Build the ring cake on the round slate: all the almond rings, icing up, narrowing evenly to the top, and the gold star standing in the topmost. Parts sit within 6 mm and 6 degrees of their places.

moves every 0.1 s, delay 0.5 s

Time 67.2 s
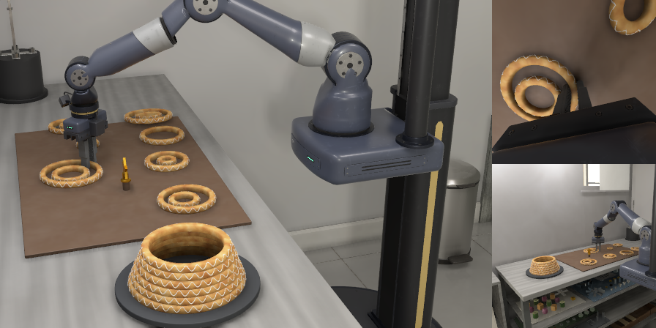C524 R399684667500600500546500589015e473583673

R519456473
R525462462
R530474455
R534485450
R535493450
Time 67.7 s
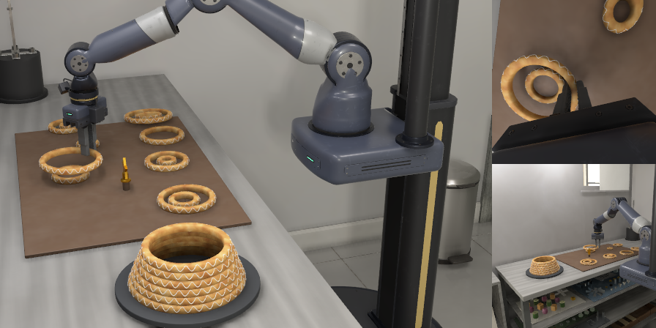C524 R401670663499600500546500589015e477574672

R535495449
R535495449
R535495448
R535495449
R535495449
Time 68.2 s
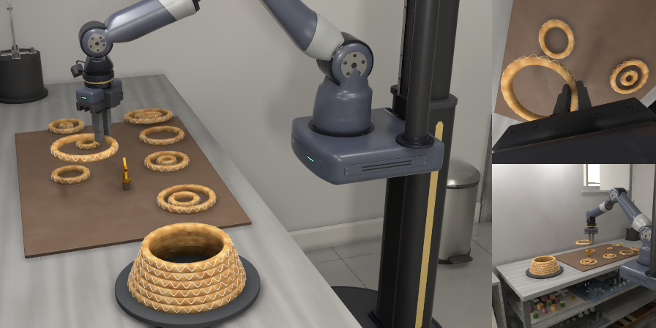C524 R415658641499600500546500589015e488562663

R534495450
R534495450
R535495449
R535495449
R535495449
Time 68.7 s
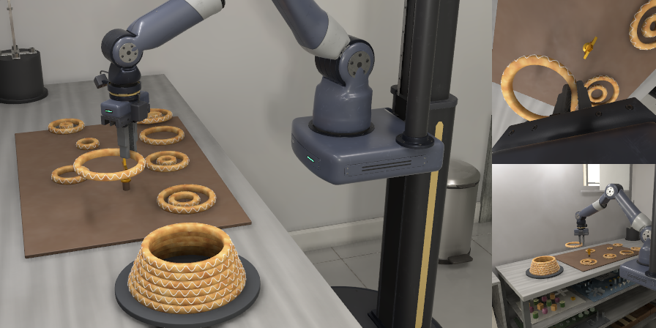C524 R434656612499600501546500589015e498556650

R534495449
R534495450
R534496450
R534497450
R532501453
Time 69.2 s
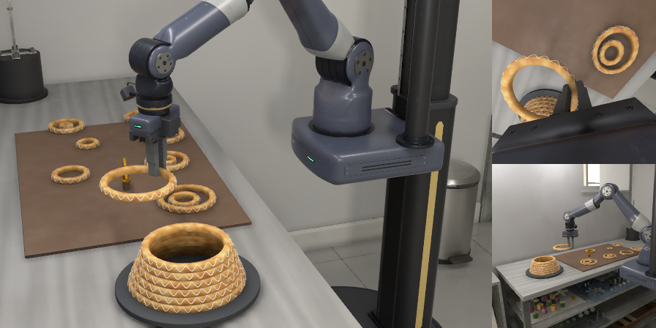C524 R455653581499600501546499589015e509557634

R524509465
R515515478
R507513491
R502508498
R501503501499500500500
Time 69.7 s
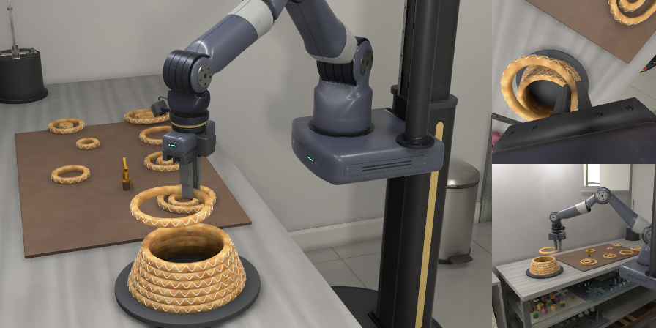C524 R472652556499600501546499589015e515563623

hold
hold
R500499502
hold
hold
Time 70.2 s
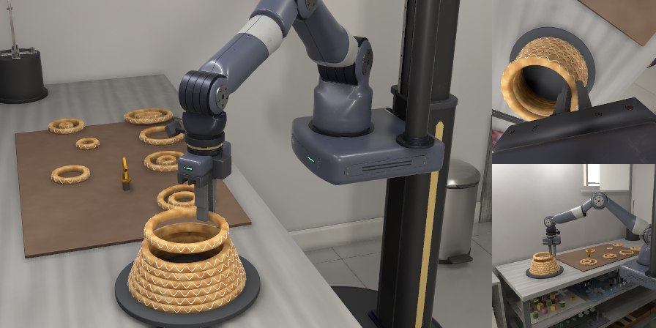C524 R477659547500600500546500589015e518570615

hold
hold
hold
R500499502
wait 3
R501505501
R502510500
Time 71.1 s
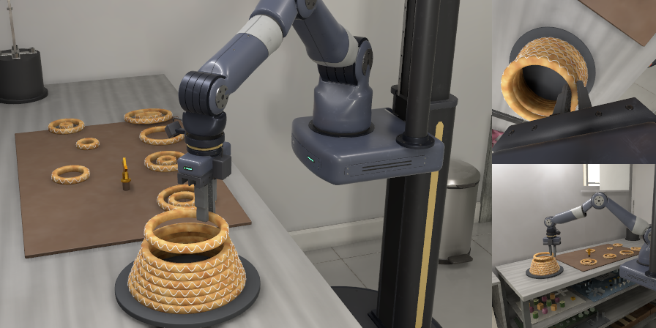C524 R477659547500600500546500589015e518570616

R502510500
R501506501500500500510
R500503501500500500509
R500500501
hold
hold
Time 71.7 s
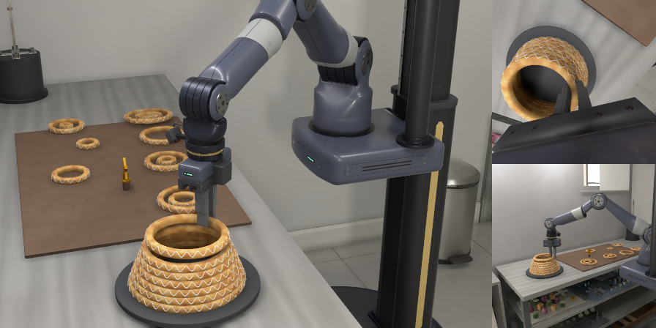C524 R477662547500600500546500589015e517571615

hold
R501489501
R500479505499500500500
R497476523499501500500
R493480543500503499500
R490489556500504499500
R490499562500505499500
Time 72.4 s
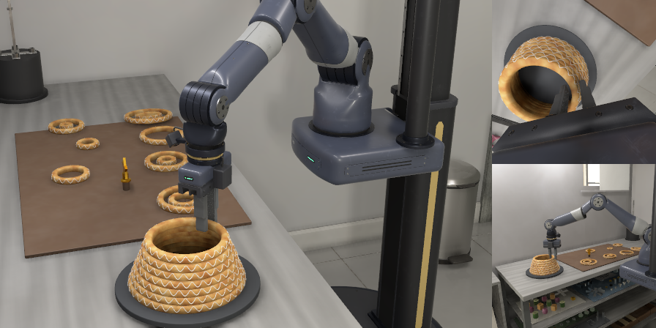C524 R477663547500600500546500589024e517571615

R490503565500506499500
R489504566500506500500
R489504565500506500500
R489504566500506499500
R489504565500507499500
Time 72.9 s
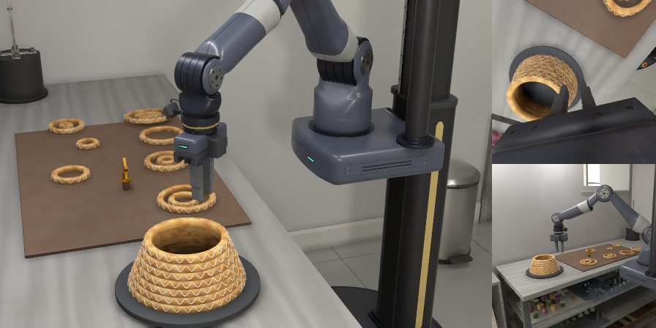C524 R474654563501600499549500587024e518558626

R489504565500508499500
R489504565500508499500
R489505565500508500500
R489505564500508500500
R489504564500508499500
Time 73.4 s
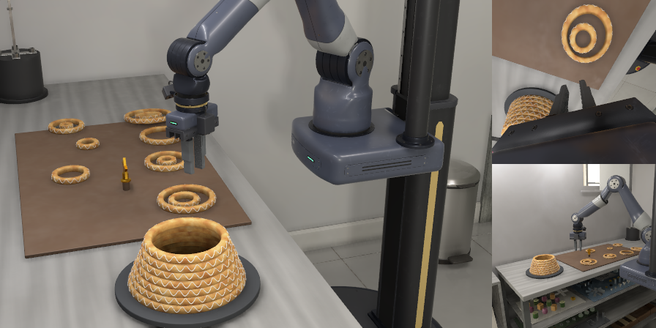C524 R468656598502600498559500581024e517546645

R489504564500508499500
R489504564500508500500
R488504564500508500500
R488505565500508499500
R488505564500508499500
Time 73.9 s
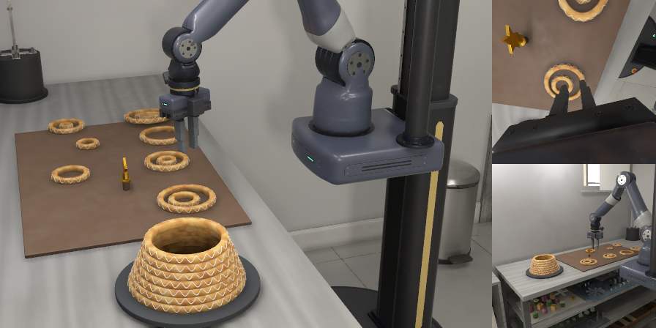C524 R462659638503600496572500570024e515540665

R488505565500508500500
R488504565500508500500
R488505565500508499500
R487505564500507499500
R487505565500507500500
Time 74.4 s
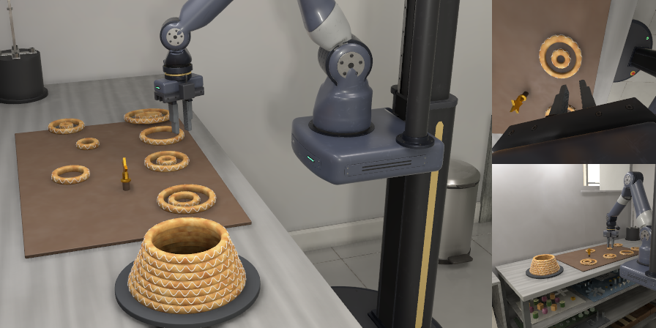C524 R456662673504600494582500558024e510541680

R488504565500507500500
R488504564500506500500
R488505565501506500500
R488505564501505499500
R488506563500505499500
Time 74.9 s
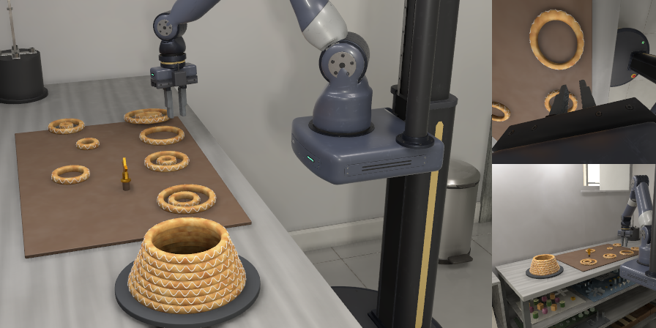C524 R450664704504600492589500546024e505545694

R489510560500505500500
R492516546
R495519529500501501500
R498515513
R500510504501501500500
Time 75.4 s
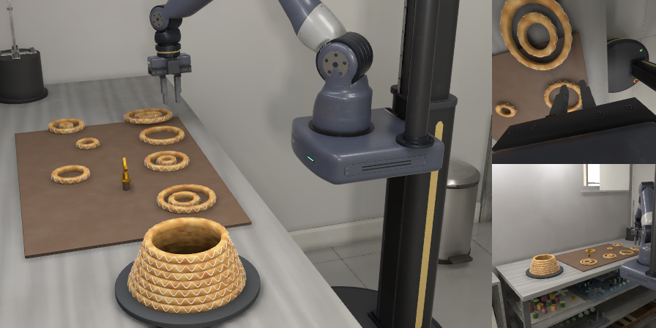C524 R443667744504599491594500535024e498559717

R500504499
hold
hold
hold
hold
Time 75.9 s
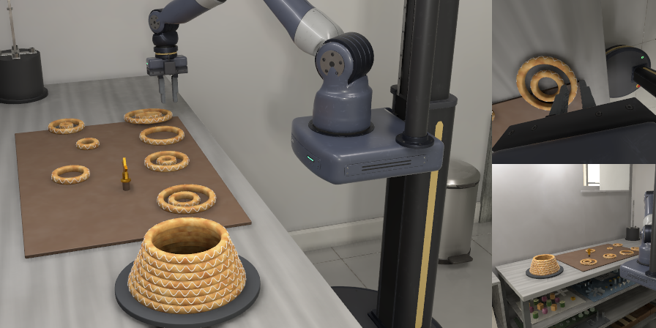C524 R440676762503599490595500531024e494570726

hold
R501499498
hold
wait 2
R501506498
R501512497499500500500
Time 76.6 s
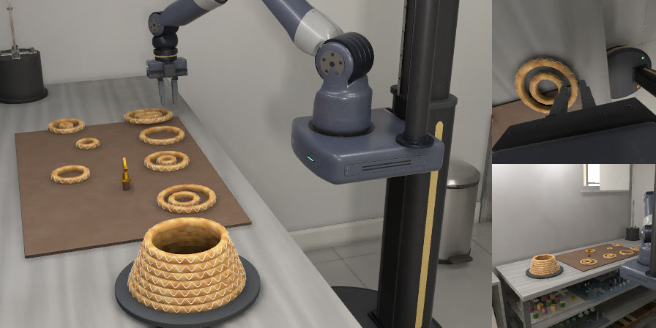C524 R440676762503599490595500530024e494570726

R502514496
R502513497499500501500
R501511498
R501507499
hold
hold
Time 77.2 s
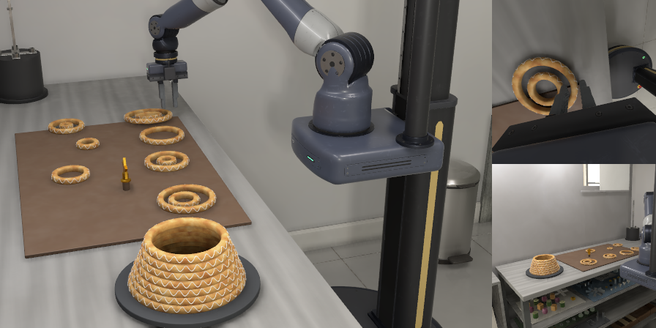C524 R440679761503599490595500530024e493571726

R501499500500500500476
hold
hold
hold
hold
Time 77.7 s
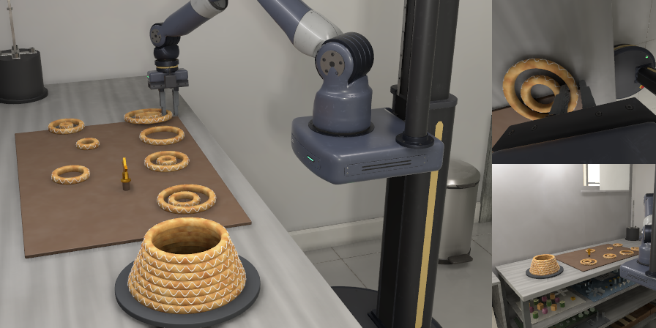C524 R440684760503599489595501530024e492573727

hold
R501490499
R501480496
R503472483501499500500
R507470467501498500500
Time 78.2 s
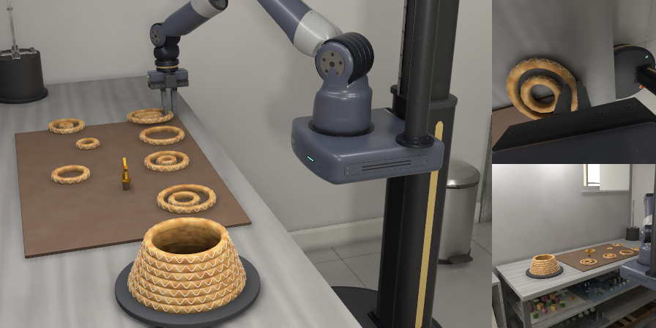C524 R440684760503599489595501530013e492573727

R510476453500497500500
R511484443500497500500
R512488438500497500500
R512490439500496500500
R512490439500496500500
R512490439500496500500
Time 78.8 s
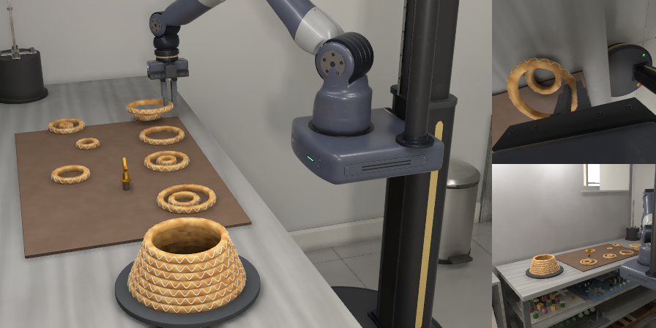C524 R442672750503599490595500532013e497560717

R512490438500496501500
R512490438500496501500
R512490439500495500500
R512491439500495500500
R511491439500495501500
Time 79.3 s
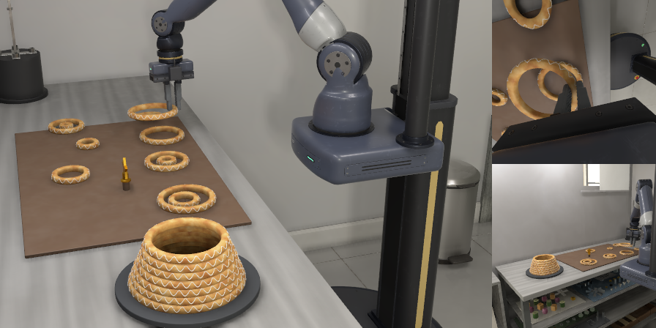C524 R447667720504600491593500538013e502550702

R511490439500495501500
R511491439500495500500
R511492439500495500500
R512493439500495501500
R512493438500495501500
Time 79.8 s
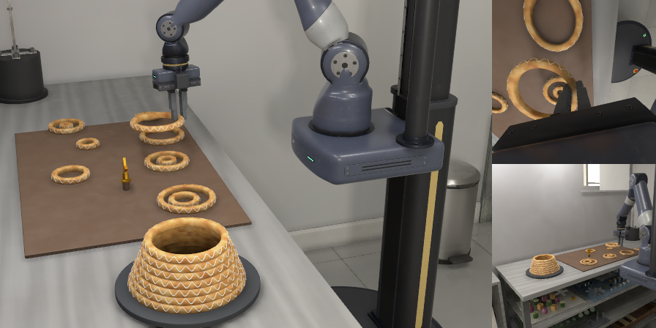C524 R454661683503600493588500547013e511541682

R511494438500495500500
R510494437500494500500
R510494439500495501500
R511494438500495501500
R511494437500495501500
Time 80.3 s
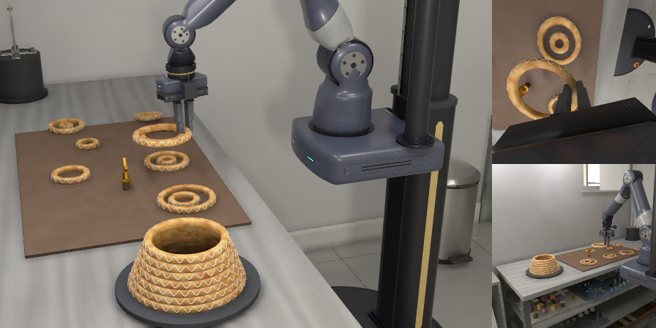C524 R460657653503600496584500554013e517539671

R511494437500495500500
R511493439500495500500
R511494438500496501500
R511494437500496501500
R511494439500496500500
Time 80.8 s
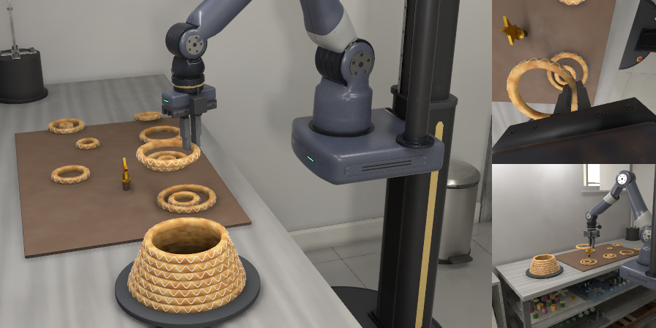C524 R467654615502600498577500563013e519542653

R511494440499496500500
R511494439499497501500
R511496440500497501500
R511500443500497500500
R508508457499498500500
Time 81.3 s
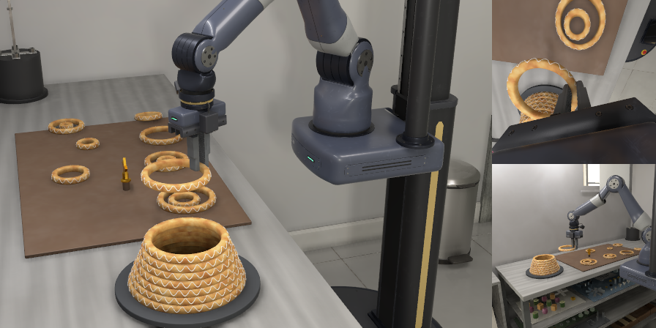C524 R472651584501600500572500569013e519548639

R505514473
R503512488
R501508497
hold
hold
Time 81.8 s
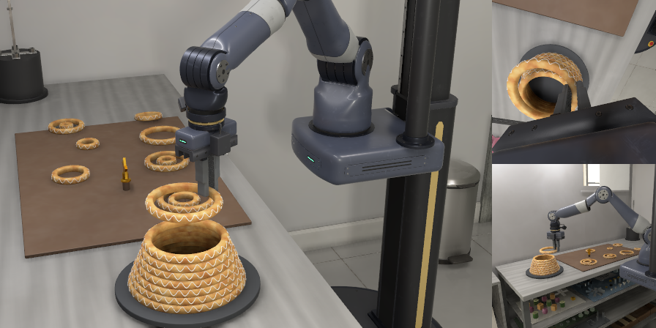C524 R479650548501600501568499574013e519567617

hold
hold
R500499502
R500499503
hold
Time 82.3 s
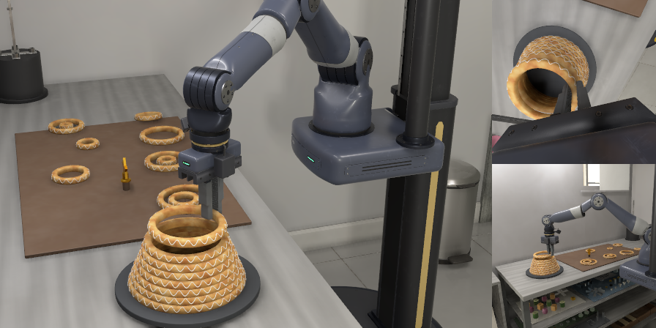C524 R480655543500600500567500574013e519571614

R501498502
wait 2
R500505501
R501510501
R501510501
R501507501500499501511
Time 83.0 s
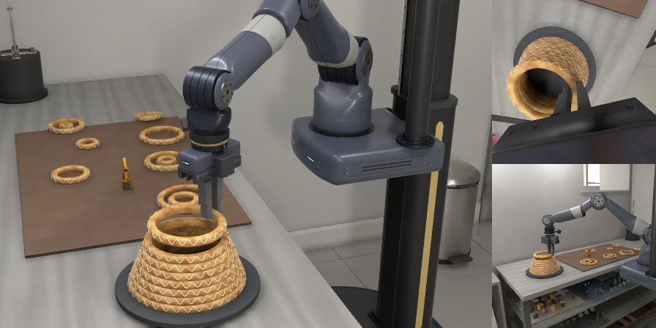C524 R480655544500600500567500574013e519570614

hold
R500500501500500500500
hold
hold
hold
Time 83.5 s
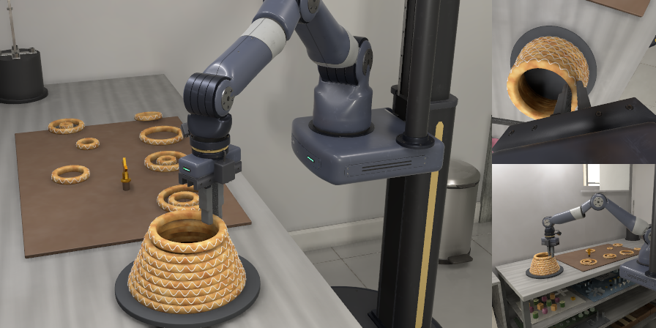C524 R480659544500600500567500574013e519571614

R501489501
R501479505
R499476521
R496481540
R495493555
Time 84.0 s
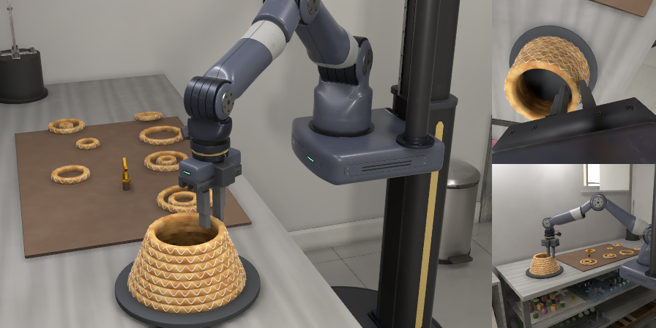C524 R480660544500600500567500574024e519572613

R495505563
R496512564
R495515563
R495516564
R495515563
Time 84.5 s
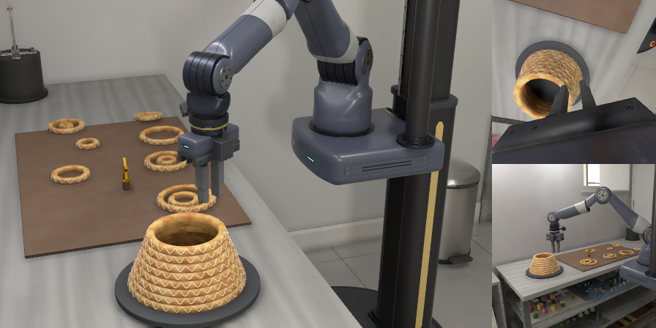C524 R479651555500600500567500574024e520562621

R495516565
R495516565
R495517563
R495520558
R496523543
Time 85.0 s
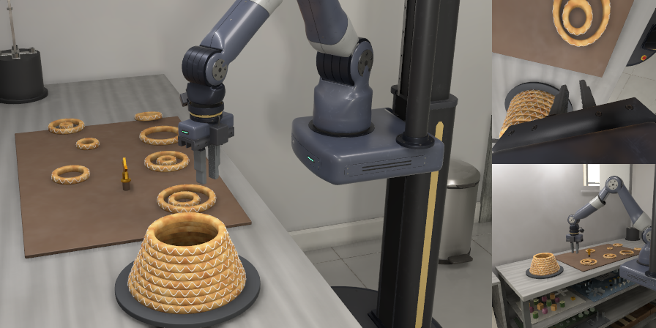C524 R475659593500600499567500574024e520546642

R497524528
R499518514
R500510505
hold
hold
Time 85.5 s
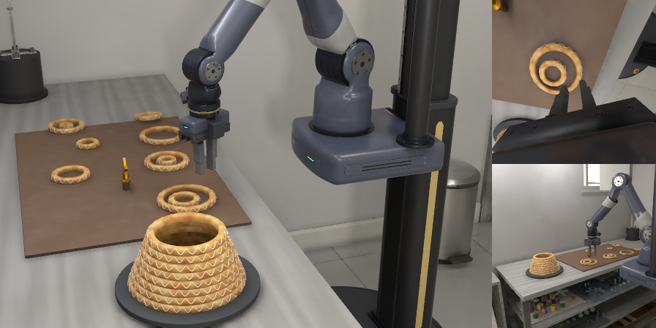C524 R473669623500600499567500574024e516543652

hold
hold
R500500500
R500500499
hold
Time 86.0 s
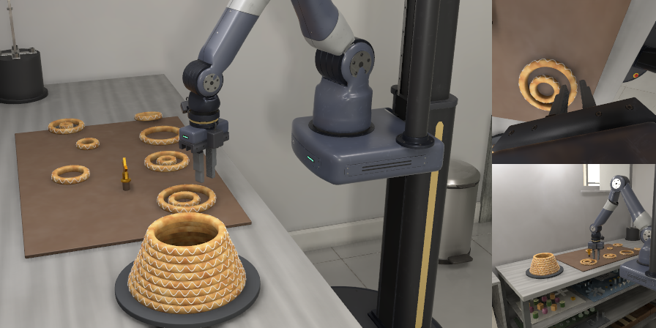C524 R472676628500600500567500574024e511546653

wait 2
R500506500
R500512499
R500515499
R500514499
R501511500
R500506501
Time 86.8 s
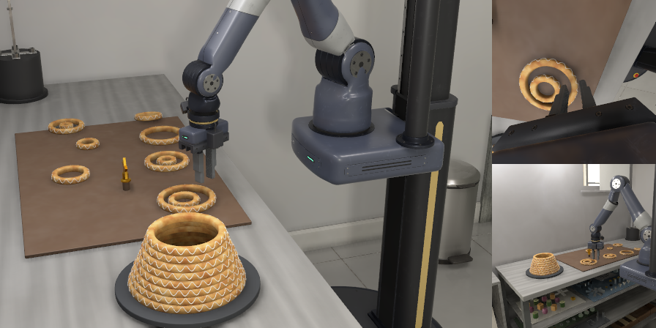C524 R472677628500600500567500574024e511547652

hold
R500500501
R501500500500500500476
hold
hold
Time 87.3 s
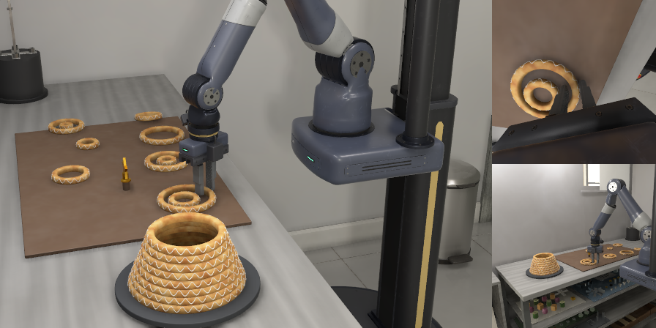C524 R472683627500600500567500574024e507550649

R500499501
hold
hold
R500489501
R501477498
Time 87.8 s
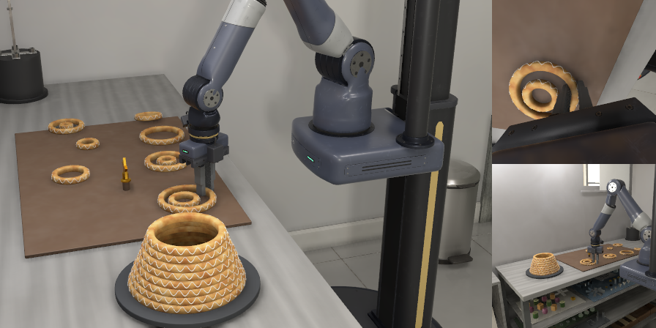C524 R472684627500600500567500574016e506551649

R502467483500499500500
R502462466500497500500
R503463452500495500500
R503467446499495500500
R503469442499494500500
R503471442500494500500
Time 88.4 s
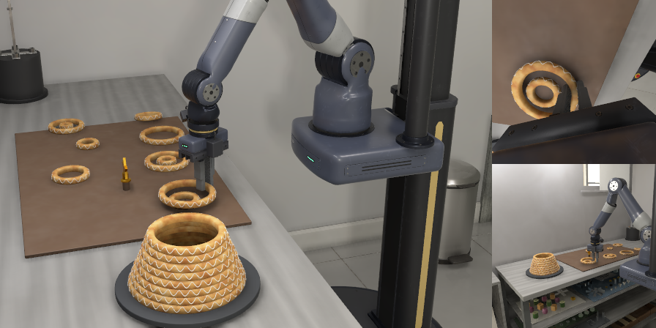C524 R472679627500600500567500574015e509548651

R503474443500494500500
R503476440499493500500
R503481439499494500500
R503485439499494500500
R503489437499494500500
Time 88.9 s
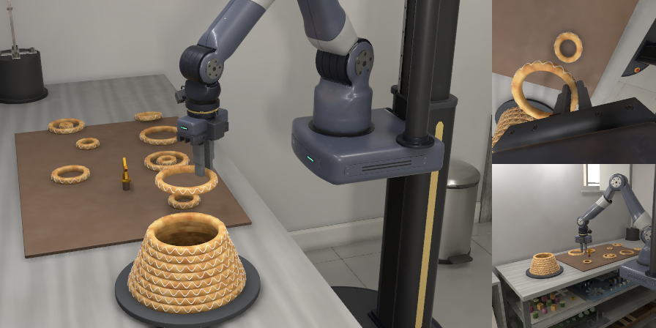C524 R473660601500600500560500580015e519545645

R503493439499496500500
R502502452499497500500
R501510469
R501511485
R500507496
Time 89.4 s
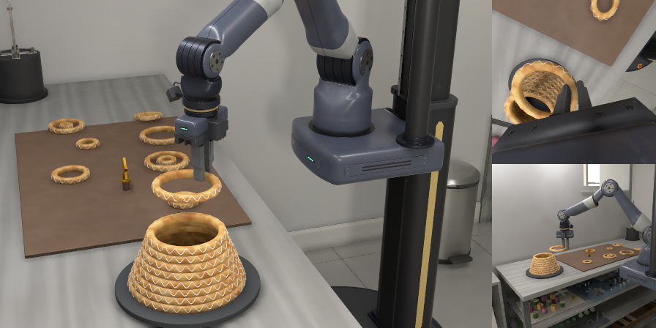C524 R475649567500600501550499586015e520554630

R500503501
hold
hold
hold
hold
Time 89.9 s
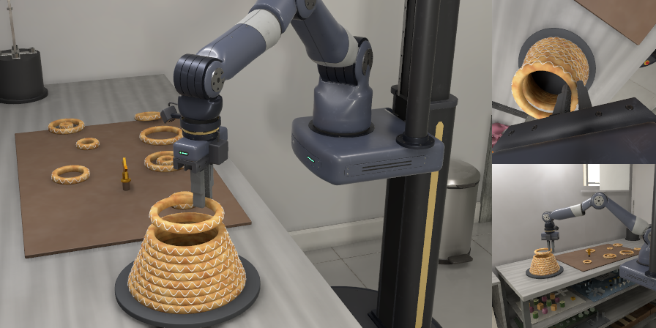C524 R476651545500600501546499589015e517570615

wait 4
R501504502
R501510502
R500510501
R500506501500499500510
R500503501500499500509
hold
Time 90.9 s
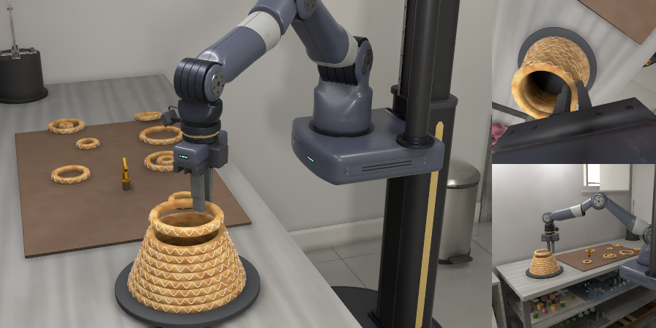C524 R476652545500600500546500589015e517570615

R501499501
hold
hold
hold
R500489501
